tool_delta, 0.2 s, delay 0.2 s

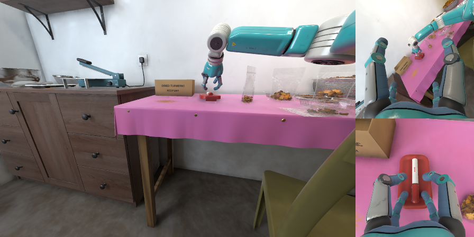R 164 17 614, 10 74 67, 63 47 -62, 47, tips 0 -30 123, 30 0 123, 0 30 123, -30 0 123. L -125 -190 135, 68 7 73, 73 -5 -68, 126, tips 0 73 123, 73 0 123, 0 -73 123, -73 0 123. Camera 91, 0 30 95, 100 0 0

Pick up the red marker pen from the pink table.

R499503511500499499501t500500500i500500500m500500500r500500500 L500500500
